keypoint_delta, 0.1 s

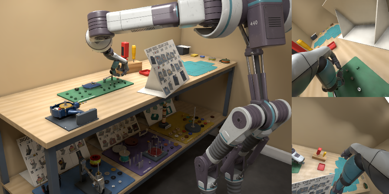R 166 17 1770, 0 100 0, -43 0 90, 119, tips 21 -14 152, 30 130 154, 6 130 155. L -151 544 1732, 1 100 1, -76 1 -65, 2, tips 24 -41 133, 27 -73 136, 8 -56 79. Base. Camera 584, 1 37 93, 100 -3 0

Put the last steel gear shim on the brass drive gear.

R500500500t500500500 L492496480504500503497500497t501496498i501504498m500499499 B500500500
